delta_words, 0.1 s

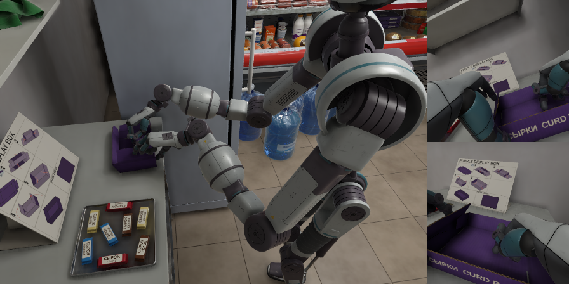R -339 931 1094, -1 89 -46, -97 -13 -22, 0, tips 50 100 104, 29 69 154, 8 43 95. L -277 880 968, -58 81 8, 79 54 30, 54, tips 20 -6 153, 21 -108 155, 8 -54 93. Base. Camera 948, 0 65 76, 100 1 0

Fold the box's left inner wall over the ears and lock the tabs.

R right 1 down 19 near 1 tipaway 1 tipright 1t497500500i499505502m500500500 L left 10 down 7 away 11 cw 5 tipright 7 close 2t501499500i500501500m500500499 B500500500
